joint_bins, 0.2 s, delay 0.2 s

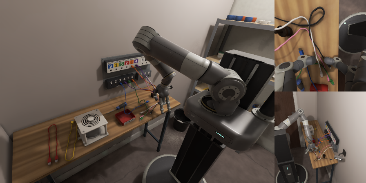R joints 53 68 -54 128 -59 -57 -71, -33 -423 894, 1 -17 -99, 14 98 -17, 23, tips 0 -24 157, 30 125 157, 0 22 160, -30 116 165. Torso joints 918. Base. Camera 655 163 1562, -52 -66 -55, -81 58 7

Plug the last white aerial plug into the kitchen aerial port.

128 128 128 128 128 128 128 36 128 129 129 128 128 128 128 128 128 128 128 128 128 128 128 128
